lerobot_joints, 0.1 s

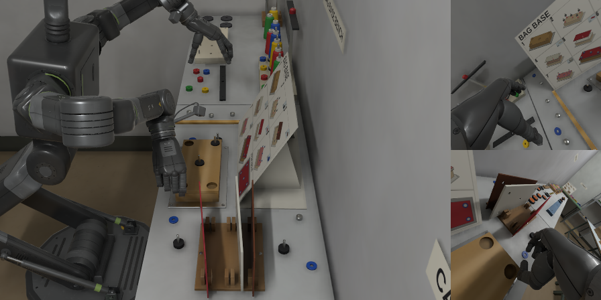R joints 132 49 -129 134 75 -102 151, 390 -303 56, 2 -7 -100, 31 -95 7, 9, tips 17 30 107, 18 65 108, 6 43 74, -10 41 64, -22 39 59. L joints 115 50 -79 127 76 -94 75, 446 160 194, 0 0 -100, -100 0 0, 96, tips 15 12 123, 21 -106 124, 4 -106 125, -13 -107 122, -28 -104 102. Torso joints 184. Base. Camera 553 -1246 862, -4 81 -58, 100 3 -2
{"right_j1.pos": 131.5, "right_j2.pos": 49.0, "right_j3.pos": -129.4, "right_j4.pos": 134.2, "right_j5.pos": 75.5, "right_j6.pos": -101.9, "right_j7.pos": 150.9, "right_grip.pos": 10, "right_thumb_x.pos": 17.4, "right_thumb_y.pos": 29.7, "right_thumb_z.pos": 106.7, "right_index_x.pos": 17.8, "right_index_y.pos": 64.5, "right_index_z.pos": 108.1, "right_middle_x.pos": 6.3, "right_middle_y.pos": 43.3, "right_middle_z.pos": 73.6, "right_ring_x.pos": -9.8, "right_ring_y.pos": 41.3, "right_ring_z.pos": 64.2, "right_little_x.pos": -21.5, "right_little_y.pos": 39.4, "right_little_z.pos": 58.6, "left_j1.pos": 114.7, "left_j2.pos": 50.4, "left_j3.pos": -78.5, "left_j4.pos": 127.1, "left_j5.pos": 75.8, "left_j6.pos": -93.6, "left_j7.pos": 74.9, "left_grip.pos": 100, "left_thumb_x.pos": 15.1, "left_thumb_y.pos": 12.0, "left_thumb_z.pos": 123.1, "left_index_x.pos": 21.1, "left_index_y.pos": -105.7, "left_index_z.pos": 124.2, "left_middle_x.pos": 4.0, "left_middle_y.pos": -106.2, "left_middle_z.pos": 125.3, "left_ring_x.pos": -12.5, "left_ring_y.pos": -106.9, "left_ring_z.pos": 121.5, "left_little_x.pos": -28.1, "left_little_y.pos": -104.4, "left_little_z.pos": 102.2, "t1.pos": 183.9, "forward.pos": 0.0, "left.pos": 0.0, "turn_left.pos": 0.0}

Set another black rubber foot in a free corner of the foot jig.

{"right_j1.pos": 133.6, "right_j2.pos": 59.8, "right_j3.pos": -133.8, "right_j4.pos": 131.2, "right_j5.pos": 69.1, "right_j6.pos": -102.9, "right_j7.pos": 143.4, "right_grip.pos": 10, "right_thumb_x.pos": 17.4, "right_thumb_y.pos": 29.8, "right_thumb_z.pos": 106.6, "right_index_x.pos": 17.7, "right_index_y.pos": 64.5, "right_index_z.pos": 108.1, "right_middle_x.pos": 5.8, "right_middle_y.pos": 44.0, "right_middle_z.pos": 73.3, "right_ring_x.pos": -9.8, "right_ring_y.pos": 40.3, "right_ring_z.pos": 65.2, "right_little_x.pos": -21.2, "right_little_y.pos": 39.4, "right_little_z.pos": 58.7, "left_j1.pos": 114.7, "left_j2.pos": 50.4, "left_j3.pos": -78.6, "left_j4.pos": 127.1, "left_j5.pos": 75.7, "left_j6.pos": -93.6, "left_j7.pos": 74.9, "left_grip.pos": 100, "left_thumb_x.pos": 15.1, "left_thumb_y.pos": 12.0, "left_thumb_z.pos": 123.1, "left_index_x.pos": 21.1, "left_index_y.pos": -105.7, "left_index_z.pos": 124.2, "left_middle_x.pos": 4.0, "left_middle_y.pos": -106.2, "left_middle_z.pos": 125.3, "left_ring_x.pos": -12.5, "left_ring_y.pos": -106.9, "left_ring_z.pos": 121.5, "left_little_x.pos": -28.1, "left_little_y.pos": -104.4, "left_little_z.pos": 102.2, "t1.pos": 183.9, "forward.pos": -0.1, "left.pos": 0.2, "turn_left.pos": 0.0}
